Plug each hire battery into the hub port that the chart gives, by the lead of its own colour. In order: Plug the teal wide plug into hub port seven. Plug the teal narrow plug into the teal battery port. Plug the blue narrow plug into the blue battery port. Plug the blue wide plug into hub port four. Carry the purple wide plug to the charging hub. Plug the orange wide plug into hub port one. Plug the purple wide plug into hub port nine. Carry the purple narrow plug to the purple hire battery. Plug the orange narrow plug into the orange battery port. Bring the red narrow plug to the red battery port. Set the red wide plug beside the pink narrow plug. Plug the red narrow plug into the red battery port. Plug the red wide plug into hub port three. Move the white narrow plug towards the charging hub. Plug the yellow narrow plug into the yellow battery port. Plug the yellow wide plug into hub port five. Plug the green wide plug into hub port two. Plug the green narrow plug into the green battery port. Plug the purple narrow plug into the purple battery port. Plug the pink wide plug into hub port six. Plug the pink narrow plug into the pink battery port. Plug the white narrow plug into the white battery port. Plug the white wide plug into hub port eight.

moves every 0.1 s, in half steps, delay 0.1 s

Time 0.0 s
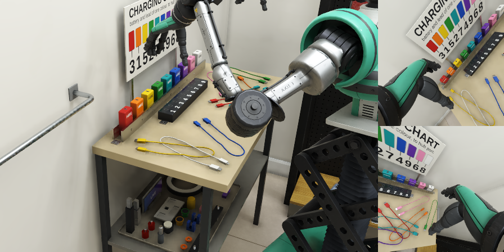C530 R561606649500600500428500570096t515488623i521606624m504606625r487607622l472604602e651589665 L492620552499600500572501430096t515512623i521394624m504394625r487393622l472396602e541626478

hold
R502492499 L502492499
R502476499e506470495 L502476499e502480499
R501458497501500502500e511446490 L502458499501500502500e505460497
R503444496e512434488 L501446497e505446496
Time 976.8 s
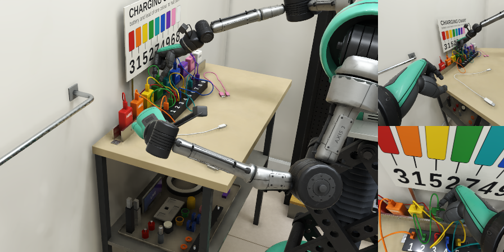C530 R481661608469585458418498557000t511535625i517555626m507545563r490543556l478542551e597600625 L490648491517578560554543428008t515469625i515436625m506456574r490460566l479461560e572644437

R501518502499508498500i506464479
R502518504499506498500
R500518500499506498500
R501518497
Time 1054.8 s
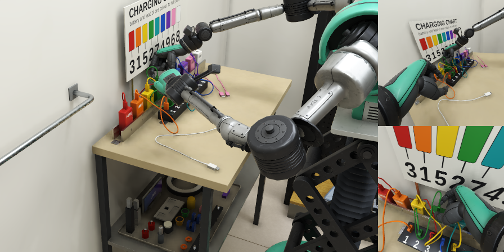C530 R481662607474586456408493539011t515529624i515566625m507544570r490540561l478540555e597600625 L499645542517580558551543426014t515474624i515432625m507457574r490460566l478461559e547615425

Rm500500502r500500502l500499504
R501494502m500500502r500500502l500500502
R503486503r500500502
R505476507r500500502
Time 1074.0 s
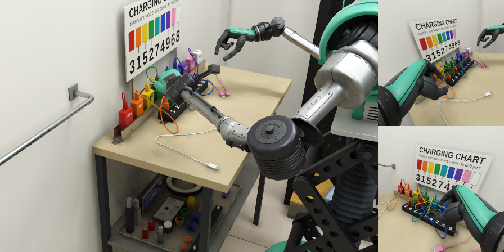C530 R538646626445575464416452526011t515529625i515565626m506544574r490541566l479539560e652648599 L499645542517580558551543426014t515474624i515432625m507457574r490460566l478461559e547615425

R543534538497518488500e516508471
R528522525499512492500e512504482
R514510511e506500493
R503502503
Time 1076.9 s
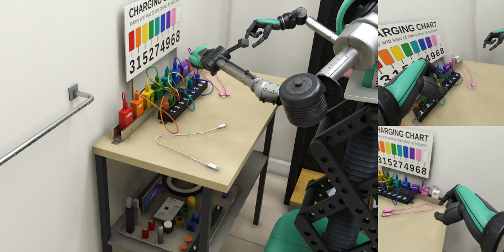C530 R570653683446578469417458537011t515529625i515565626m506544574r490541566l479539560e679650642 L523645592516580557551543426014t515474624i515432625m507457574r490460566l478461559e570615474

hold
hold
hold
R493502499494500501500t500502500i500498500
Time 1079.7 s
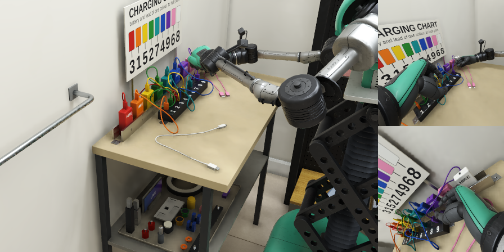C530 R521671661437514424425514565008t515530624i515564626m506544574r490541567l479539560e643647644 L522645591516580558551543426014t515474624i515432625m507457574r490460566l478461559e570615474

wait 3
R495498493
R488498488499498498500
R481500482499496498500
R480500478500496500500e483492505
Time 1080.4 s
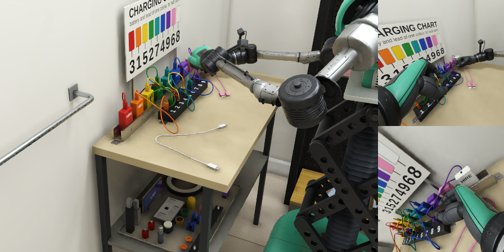C530 R520671660437514424425514565008t515530624i515564626m506544574r490541567l479539560e642647644 L522645591517580558551543426014t515474624i515432625m507457574r490460566l478461559e570615474

R480500480500496500500e488492507
R487502484e492494506
R490500487e494498501
R494500492
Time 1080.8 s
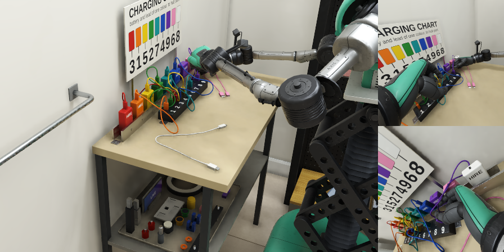C530 R516672656439514422423515562008t515530624i515564626m506544574r490541566l479539560e639645645 L522645591517580558551543426014t515474624i515432625m507457574r490460566l478461559e570615474

R496502495
hold
hold
hold
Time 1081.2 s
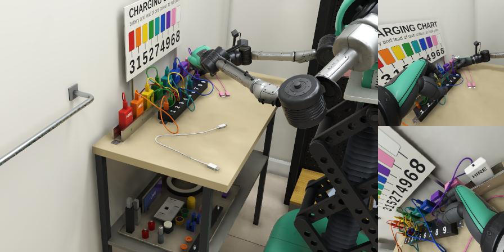C530 R515672655439514422423515563008t515530624i515564626m506544574r490541566l479539560e638645644 L522645591517580558551543426014t515474624i515432625m507457574r490460566l478461559e570615474

Rt500505500i501493500
hold
Rt500505500i501492500
Rt500505500i501493499
Rt500505500i501494499
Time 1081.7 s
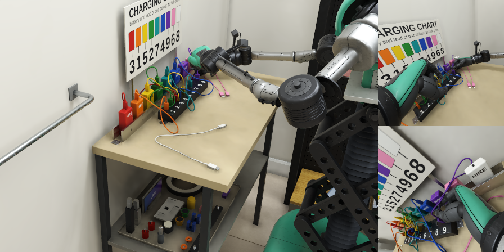C530 R515672655439514422423515563000t515536625i516556626m506544574r490541566l479539560e638645644 L522645591517580558551543426014t515474624i515432625m507457574r490460566l478461559e570615474

Rt500505500i501495499
Rt500506500i501495499
Rt500507499
Rt500508499i501494498
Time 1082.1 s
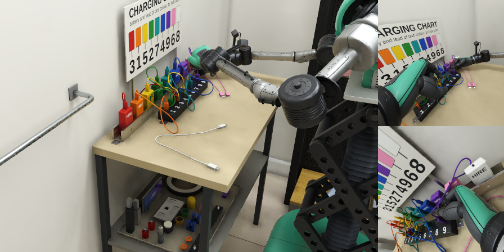C530 R515672655439514422423515563000t515539625i517553626m506544574r490541566l479539560e638645644 L522645591517580558551543426014t515474624i515432625m507457574r490460566l478461559e570615474

Rt500506499i500497499
Rt501508497i501492497r500500499l500500499
Rt501512495i502486495m500500497r500500497l500500497
Rt502515494i503483494l501500497
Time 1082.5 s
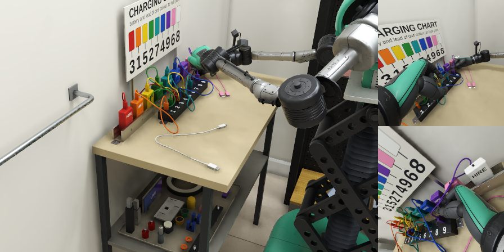C530 R515672655439514422423515563000t515541625i517553626m506544574r490541566l479539559e638645644 L522645591517580558551543426014t515474624i515432625m507457574r490460566l478461559e570615474

Rm500500497r500500497
Rm500500497r500500497l501501497
Rm500500497r500500497
Rm500500497r500500497l500500498
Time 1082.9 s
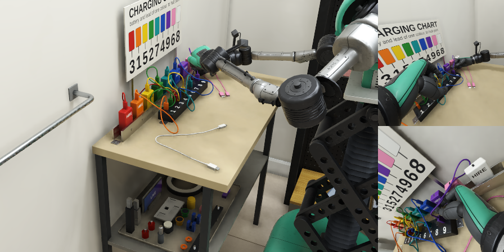C530 R515672655439514422423515563000t517540625i519551626m506544569r490540562l479540555e638645644 L522645591517580558551543426014t515474624i515432625m507457574r490460566l478461559e570615474

Rm500500497r500500497l500500498
R502498504m500500497l500500498
R505496507m500500497r500501497l500501498
R509492516500502500500m500500497
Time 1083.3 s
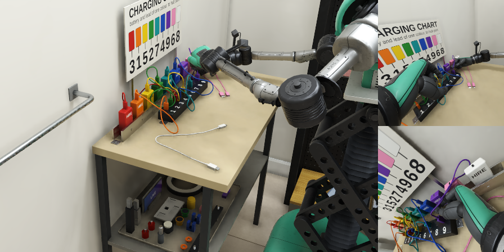C530 R515672655439514422423515563000t517540625i520551626m506544566r490540559l479540553e638645645 L522645591517580558551543426014t515474624i515432625m507457574r490460566l478461559e570615474

R512490523m500501498l500501499
R519488524500504500500r499501499l500501499
R530486520501506502500m500501499
R541486515501506502500r500501499
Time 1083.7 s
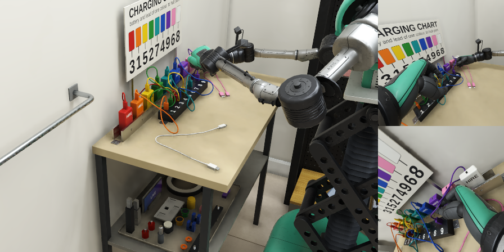C530 R518670659437514423425515564000t517540625i520551626m506545563r490542557l478541551e641646646 L522645591517580558551543426014t515474624i515432625m507457574r490460566l478461559e570615474

R549484507501506502500r500501499
R551480502501508502500
R549476496503510501500
R544468490503512501500
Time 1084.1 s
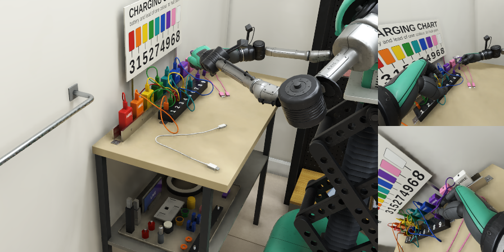C530 R528666661433515427429513569000t517540625i520551626m506545563r490542556l478541551e653648647 L522645591517580558551543426014t515474624i515432625m507457574r490460566l478461559e570615474

R540458482503512501500
R535452476504512500500
R534450472504510500500
R529454476503510501500
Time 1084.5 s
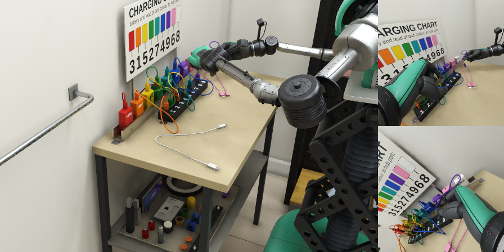C530 R535658657427517434435511575000t517540625i520551626m506545563r490542556l478541551e667649648 L522645591517580558551543426014t515474624i515432625m507457574r490460566l478461559e570615474

R521466484501508502500
R511480491501504502500
R505492496
hold
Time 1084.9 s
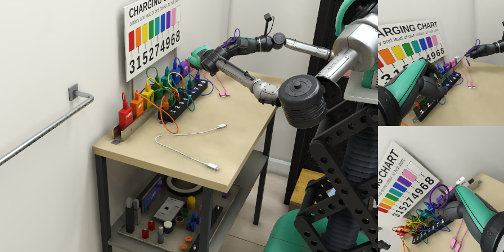C530 R539652654423518438439509578000t517540625i520551626m506545563r490542556l478541551e672651642 L522645591517580558551543426014t515474624i515432625m507457574r490460566l478461559e570615474

hold
hold
hold
hold
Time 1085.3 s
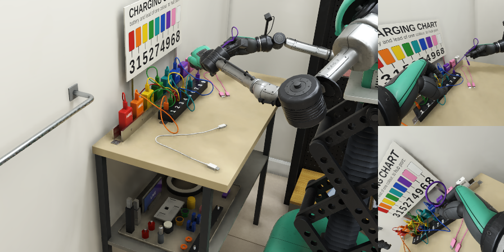C530 R539652654424517438438509578000t517540625i520551626m506545563r490542556l478541551e672651642 L522645591517580558551543426014t515474624i515432625m507457574r490460566l478461559e570615474

hold
hold
R499496494500496500500
R497494488501488502500
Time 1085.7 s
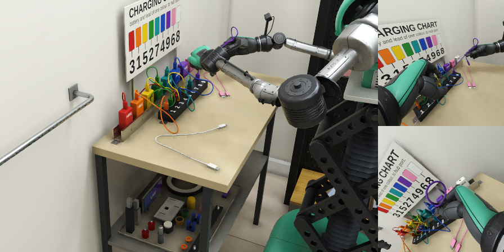C530 R539652654424517438438509578000t517540625i520551626m506545563r490542556l478541551e672651642 L522645591517580558551543426014t515474624i515432625m507457574r490460566l478461559e570615474

R492492482503478501500
R490490476503470501500
R490488472501464502500
R489488470501464502500
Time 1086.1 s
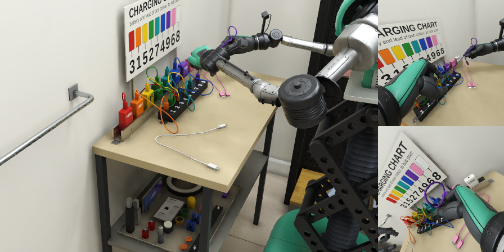C530 R538650649435518426426508566000t517540625i520551626m506545563r490542556l478541551e670647651 L522645591516580558551543426014t515474624i515432625m507457574r490460566l478461559e570615474

R488486468501464502500
R487484466501462502500
R487484466501462502500
R489486470501466502500
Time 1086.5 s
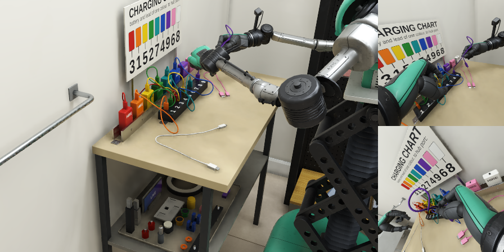C530 R536647641458517411410507544000t517540625i520551626m506545563r490542556l478541551e662645656 L522645591516580558551543426014t515474624i515432625m507457574r490460566l478461559e570615474

R492490477501474502500
R495492483503482501500
hold
R499496498500498500500
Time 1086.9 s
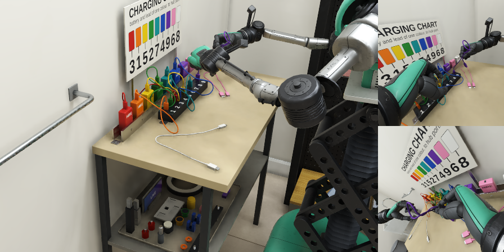C530 R535645637473518405404505528000t517540625i520551626m506545563r490542556l478541551e653643657 L522645591517580558551543426014t515474624i515432625m507457574r490460566l478461559e570615474

hold
hold
hold
hold
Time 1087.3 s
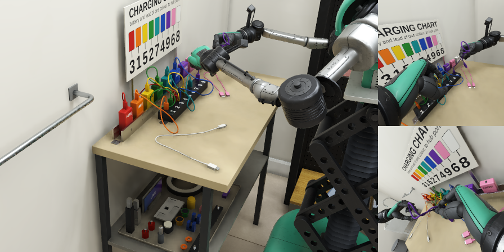C530 R535645637473518405404505528000t517540625i520551626m506545563r490542556l478541551e653643657 L522645591517580558551543426014t515474624i515432625m507457574r490460566l478461559e570615474

hold
R498502495500496500500 L501504508498496495500t501499500i500501500
R493504488500490500500 L502508519497492488500t501494499i500505499m500500499r500500499
R485506480500484500500 L500514535496488480500t500498500i499502500m499500500r499500500
